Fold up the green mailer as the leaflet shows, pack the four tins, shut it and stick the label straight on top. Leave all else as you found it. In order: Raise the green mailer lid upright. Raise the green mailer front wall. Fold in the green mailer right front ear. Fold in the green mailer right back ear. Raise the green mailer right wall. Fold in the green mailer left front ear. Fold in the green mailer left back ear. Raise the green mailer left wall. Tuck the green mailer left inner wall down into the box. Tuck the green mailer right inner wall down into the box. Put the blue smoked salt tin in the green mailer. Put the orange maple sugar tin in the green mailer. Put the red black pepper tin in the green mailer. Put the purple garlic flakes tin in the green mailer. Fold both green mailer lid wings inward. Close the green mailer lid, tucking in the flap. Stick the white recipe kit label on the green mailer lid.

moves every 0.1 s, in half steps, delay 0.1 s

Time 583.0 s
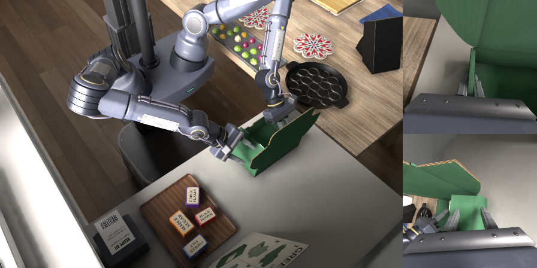C555 R539741394572569493443553438050e432657400 L579758425540577450421500439010e569664515

R506512509478510511500e549468539
R505514505476512513500e539492518
R503516505474512520500
R501518506472514524500
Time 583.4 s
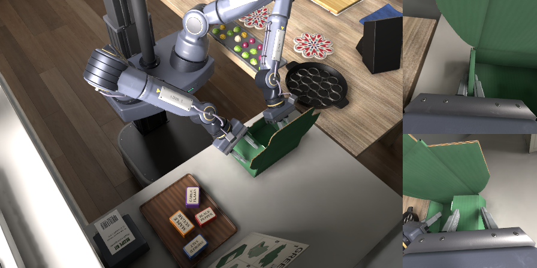C555 R540743396565571475434538435050e441653407 L579758425540577450421500439010e569664515

R502522508473514528500
R502524508479512525500
R501516504489506515500
hold
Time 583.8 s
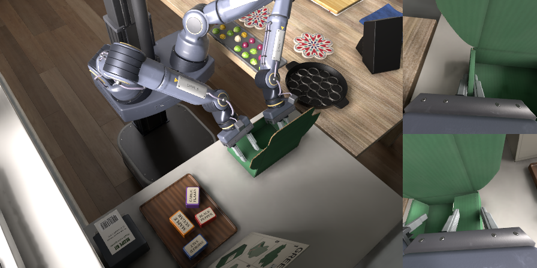C555 R541746397551575459425517436050e450653411 L579758425540577449421500439010e569664515

hold
R500504500500500502500
hold
hold
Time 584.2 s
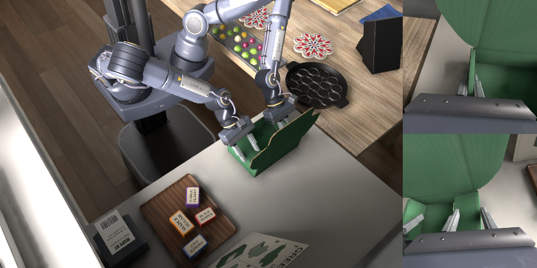C555 R541747398549576457424513437050e452653412 L579758425540577449421500439010e569664515

R497510497496504509480
R492516493489508517500
R492520490486510519500
R491520488485510517500
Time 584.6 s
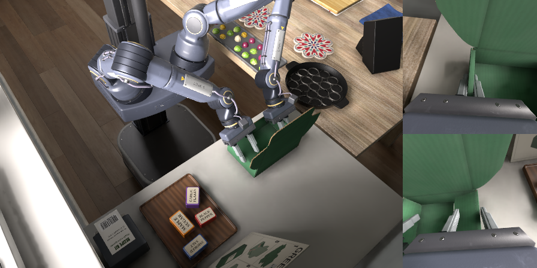C555 R540748397542577452421505439046e457654414 L579758425539577449421500439010e569664515

R492526491489506515500
R495534497494504509500
R495536497496502509500
R495534497497502507500
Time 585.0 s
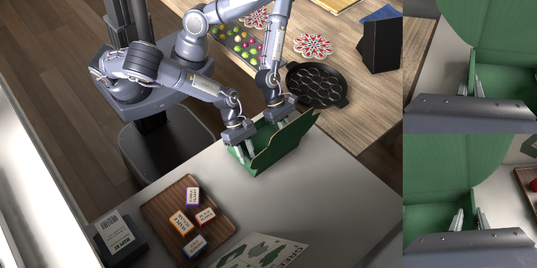C555 R539753395533576444419494442031e462657416 L579758425540577449421500439010e569664515

R498522498499502504500
R498512498
hold
hold
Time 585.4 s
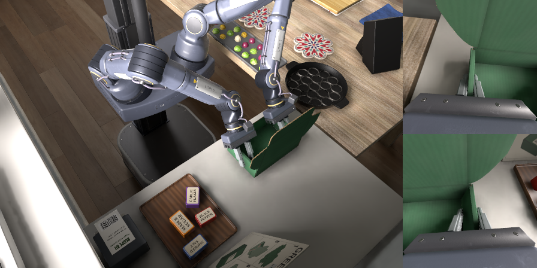C555 R539756395532576444419491443032e463658416 L579758425539577449421500439010e569664515

R492506493497502503490
R489504488494502501490
R489502486497502503490
hold
R492500490498504502500
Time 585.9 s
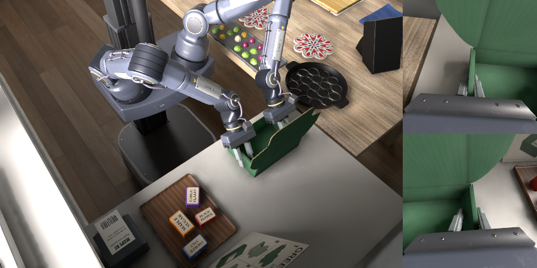C555 R538755395532575443419491442031e463658416 L579758425539577449421500439010e569665515

R492500490497504503490
R492500491497504505490
R494498491497504505490
R494498491497504505490
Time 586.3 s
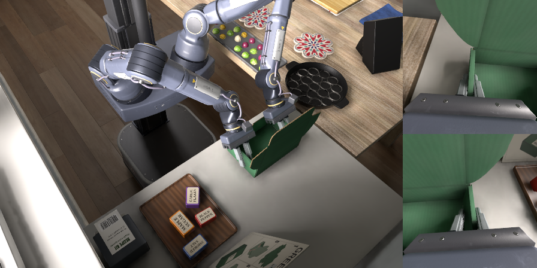C555 R538755394533575443419491442026e463658416 L579758425539577449421500439010e569664515

hold
R494502493497504505490
R494504493499504504490
R495504495499504504490
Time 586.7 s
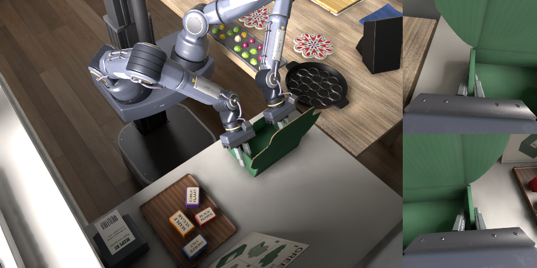C555 R538755394533575443419491442019e462657416 L579758425539577449421500439009e569664515

R497504495497504505491
R497504497497504507493
R500502498497504505494
R500504498499504504494
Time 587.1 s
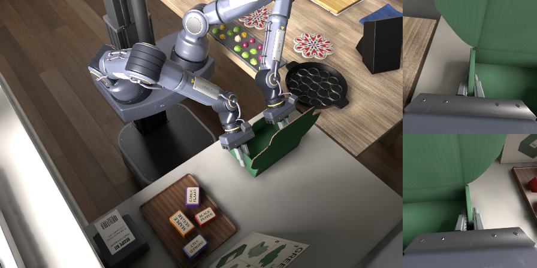C555 R537755394533575443419491442012e462657416 L579758425540577450421500438009e569664515

R500504498499504504494
hold
hold
R500500498
hold
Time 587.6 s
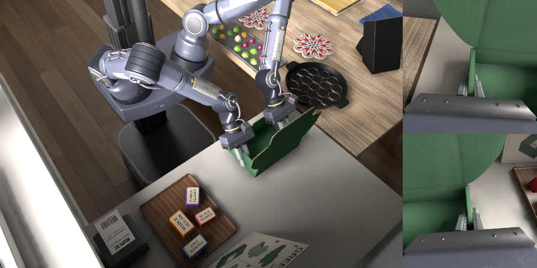C555 R537755394534575443419492442012e462657416 L580758425540577449421500438009e569664515

R500498500
R500498500 L506516501495502495500
hold
hold
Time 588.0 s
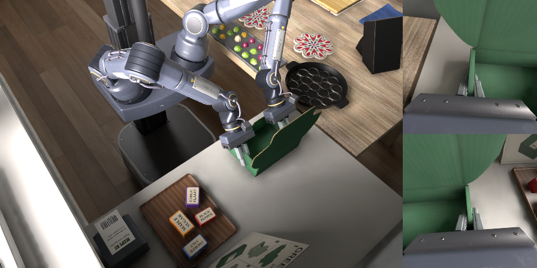C555 R537754394533575443419492442012e462657416 L580758426539577449421500439009e569664515

hold
R498514498499506504506
R495524497
R495528497
R495530497
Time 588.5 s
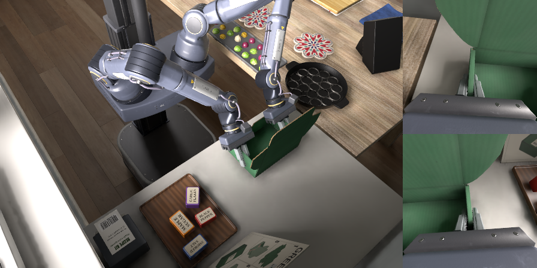C555 R537756393533575443419492442014e462658416 L580758425539577449421500439009e569664515

R495536497497504505506
R495538495
R495530497499504504506
hold
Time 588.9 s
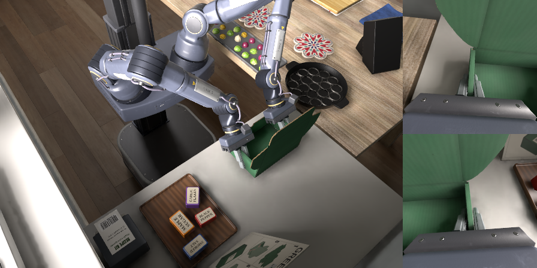C555 R537758393532576443419491442015e463659415 L580758425539577449421500439009e569665515

hold
hold
R497524497494504501508
R499526496
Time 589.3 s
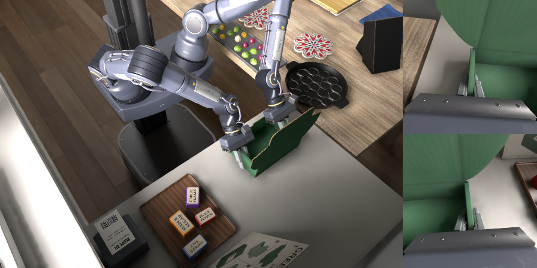C555 R537758394531576444419491442015e463659415 L580758425539577449421500439009e569665515

R500526498
R502526498
hold
hold
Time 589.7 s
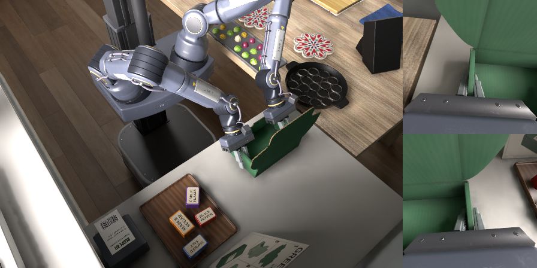C555 R537758394531577444419491442015e464659415 L580758425540577449421500439009e569665515

R502522498496502499521 L504514499497500495526
R502518498497502497500 L502514500496500493500
R502514498497502495500 L502510500498500492500
R502508498497500495500 L502508500498500490500
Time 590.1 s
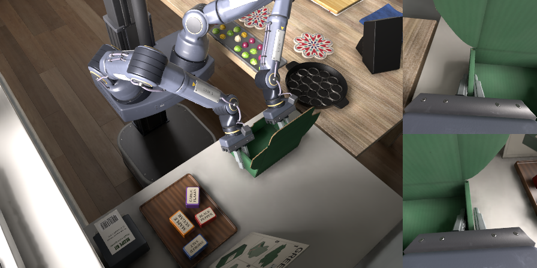C555 R537758394532577445419492442026e463659415 L580758425540577450421501439009e569665515

R502504498497500495500 L500506500498498490500
R502496498497500495500 L498502498498498492500
R500468500500498492500 L495474497494502499500
R500438502504496489500 L491440498491504504500
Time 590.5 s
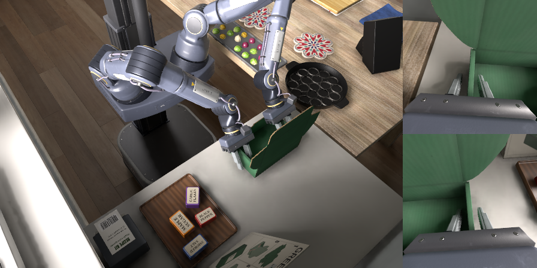C555 R538756394536577446419496441036e460657415 L580757425542576450421503439035e568663515

R492414510502498491500 L489412506
R487412515 L484410514
R490446512 L490444510
R497482505 L497480503498500500500
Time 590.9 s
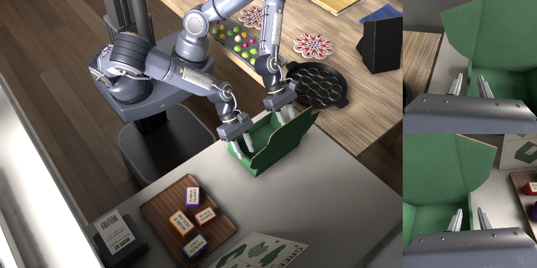C555 R536740396539576448420500440036e452648417 L578740427541575447420501440035e560651522

hold
hold
hold
hold
R496500501
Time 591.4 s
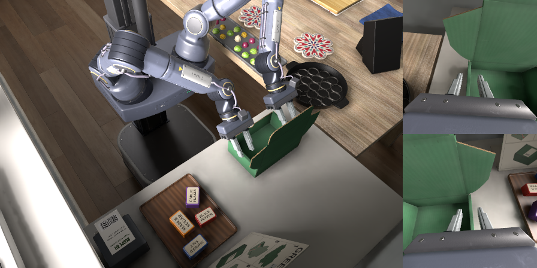C555 R536740396539576448420500440036e452648417 L578740427540575447420500440035e560651522

R494502499 L498502502
hold
hold
hold
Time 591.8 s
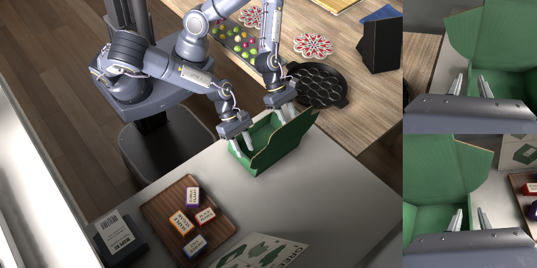C555 R536740396539576448420500440036e451648417 L578741427540575447420500440035e561651522

R470478476500500500540 L503486512513510501500
R442460447502500502540e429476484 L507470521523520501500e482476520
R431466425507500503540 L507460523525526503500
R441488415509498506540 L507464525528526504500
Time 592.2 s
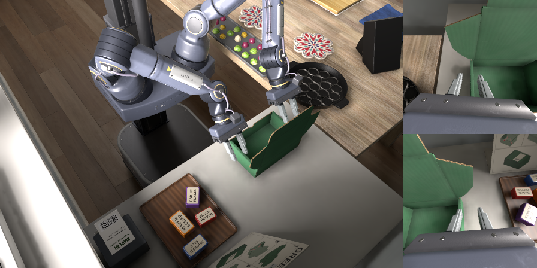C555 R527735387538577449420500440047e440644415 L579736431533581453414506450035e558648526

R447498405512498510540 L510464527529528504500
R452502408512496510540 L508466527528528504500
R451502406512496510500 L507464525528528504500
R452502408513498512500e460538457 L507464523525530503500
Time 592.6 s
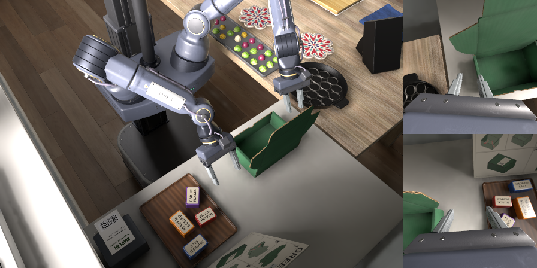C555 R517735367534584457421500438076e430647408 L581729436522591465405511469035e558648530

R449502405513498512500 L508466519523532503500
R449502407512496510500 L511470514521532504500
R449502407512496510500 L513474505517534503500
R449502407513498512500 L514476499513536503500
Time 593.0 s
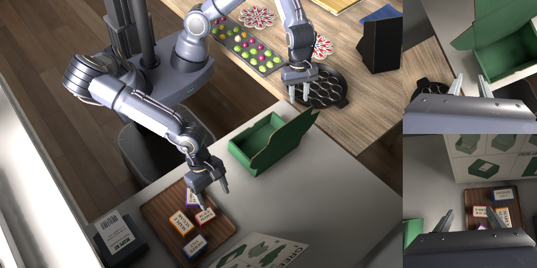C555 R506735346527590466422500437090e424657399 L584722439512596475401511495035e561651529

R452502408513498512500 L514480491509536504500
R452506410512496510500 L514484487505536505500e526536480
R460530427510496508500 L515488483501538506500
R470550447505498505500 L516488480499538506500
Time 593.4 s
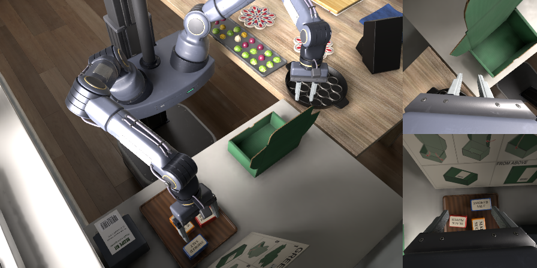C555 R497738328521595476424501435101e425669392 L587719436502597477403507522035e565658525

R486538472503500503500 L513490477497538507500
R494514491 L513492475497536505500
L515492474497536505500
L515490474495538507500
